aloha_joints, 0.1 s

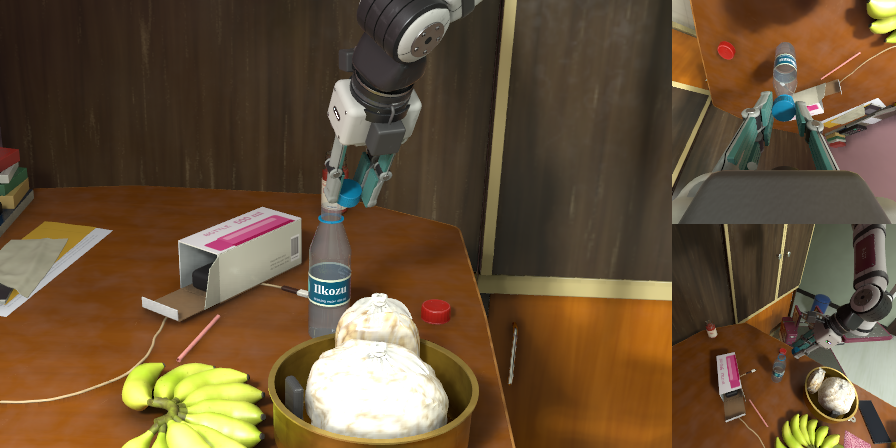R joints -80 -38 -114 110 -73 66 -71, 545 -480 221, -18 -45 -88, 94 -35 -1, 29. Torso joints 353. Camera 1300 305 632, -63 -67 -39, -74 68 2
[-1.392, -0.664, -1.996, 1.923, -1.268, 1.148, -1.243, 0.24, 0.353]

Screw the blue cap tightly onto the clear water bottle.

[-1.382, -0.693, -2.010, 1.901, -1.292, 1.131, -1.269, 0.17, 0.353]
